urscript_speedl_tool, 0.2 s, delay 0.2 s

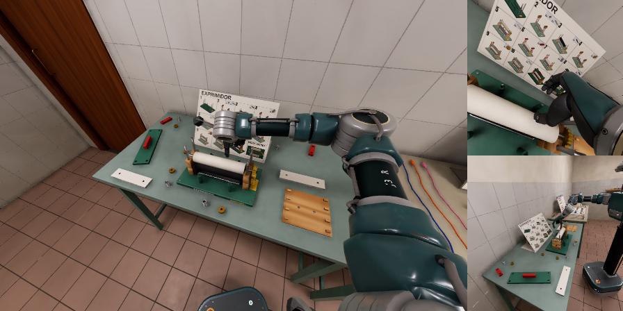R -12 452 473, -7 100 3, 35 0 94, 53, tips 15 12 125, 24 80 125, 6 80 126, -10 42 58, -22 40 52. Base. Head -11 46. Camera 613, 0 72 69, 100 0 0

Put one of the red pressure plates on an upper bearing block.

speedl(in_tool([-0.217, 0.166, -0.007, 0.00, 0.20, 0.12]), a=5)
rq_move(0)
set_thumb([0.000, -0.043, -0.004])
set_index([0.000, 0.039, -0.004])
set_middle([0.000, 0.042, 0.002])
set_ring([0.000, 0.000, 0.000])
set_little([-0.003, 0.002, 0.011])
set_base([0.000, 0.000, 0.00])
set_head([0.00, 0.00])
